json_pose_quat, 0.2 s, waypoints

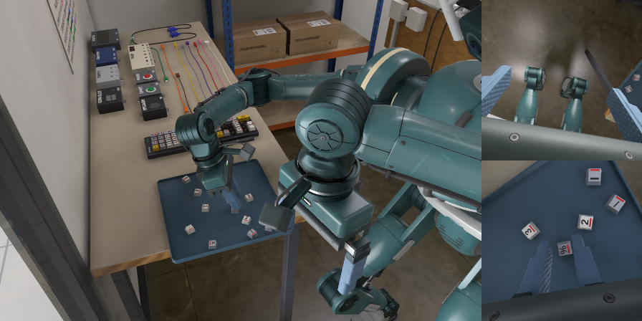R 422 -274 842, -29 19 -94, 55 83 0, 24. L 479 41 1047, 0 0 -100, 0 -100 0, 110. Base. Camera 714 264 1465, -38 -67 -64, -85 53 -4
{"right": {"position": [0.422, -0.274, 0.842], "rotation": [0.167, -0.285, -0.942, -0.051], "gripper": 0.024}, "left": {"position": [0.479, 0.041, 1.047], "rotation": [0.000, -1.000, -0.001, 0.000], "gripper": 0.110}, "base": [0.000, 0.000, 0.000]}

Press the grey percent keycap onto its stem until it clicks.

{"right": {"position": [0.421, -0.274, 0.835], "rotation": [0.167, -0.286, -0.942, -0.052]}}
